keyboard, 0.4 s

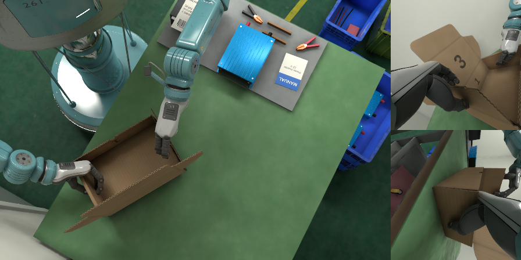R -285 1372 122, 41 71 -57, 84 -5 54, 3, tips 15 34 124, 21 52 123, 4 52 125. L -81 1239 233, -7 93 -37, 18 38 91, 49, tips 15 -11 125, 21 -74 126, 4 -76 125. Base. Camera 1408, 0 98 21, 100 0 0

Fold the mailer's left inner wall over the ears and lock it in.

R> x3 L> d45 r26 w38 k5 j1 thumb 0 -4 0 middle 0 1 0
